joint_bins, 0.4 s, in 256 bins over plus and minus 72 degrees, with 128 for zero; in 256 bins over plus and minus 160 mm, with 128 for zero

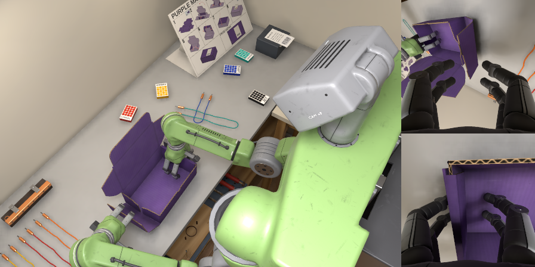R joints -12 -6 42 61 40 -120 -39, 489 -113 799, 1 -2 -100, -4 100 -2, 52, tips 19 -33 146, 18 35 147, -18 34 147, -18 -33 147. L joints 26 -28 62 76 88 -129 -62, 470 209 942, 32 -56 -76, 18 83 -53, 48, tips 18 32 147, 18 -32 147, -18 -32 146, -18 32 147. Torso joints 743. Base. Camera 1 453 2043, 33 -48 -81, -83 -56 0

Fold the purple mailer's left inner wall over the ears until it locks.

128 128 128 128 128 128 128 124 128 128 128 128 126 128 128 127 127 128 128 128 128 128 128 128 128 128 128 96 128 128 128 128 128 128 128 128 128 128 128 128 128 128 128 128
